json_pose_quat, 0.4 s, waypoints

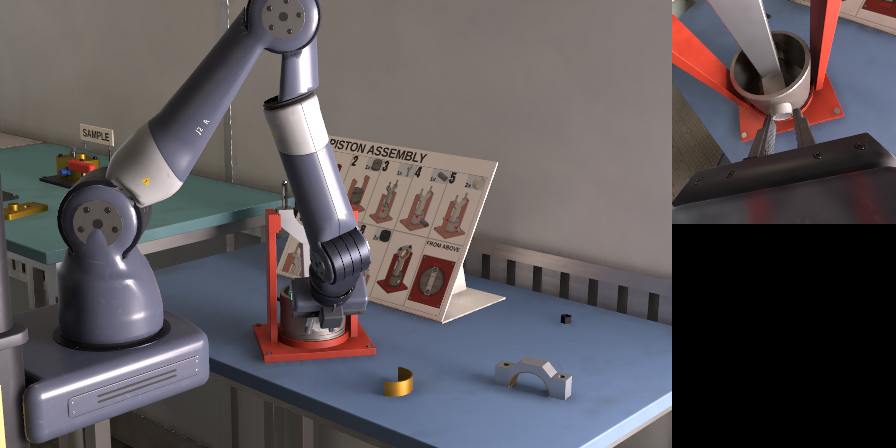R 380 -96 58, 40 58 -71, 82 -57 0, 27. Base. Camera -734 -1214 624, 69 68 -25, 70 -72 0
{"arm": {"position": [0.380, -0.096, 0.058], "rotation": [0.176, -0.819, -0.431, -0.337], "gripper": 0.027}, "base": [0.000, 0.000, 0.000]}

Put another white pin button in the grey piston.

{"arm": {"position": [0.383, -0.092, 0.058], "gripper": 0.001}}
